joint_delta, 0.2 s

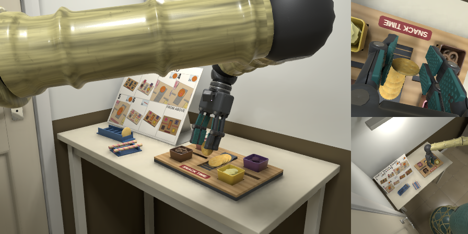R joints 103 48 67 97 -66 -88 -129, 704 -265 94, -35 6 -93, 14 99 1, 45. Torso joints 659. Base. Camera -22 -773 417, 73 63 -27, 65 -76 0

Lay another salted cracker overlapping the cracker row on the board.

R502508493499495498491496
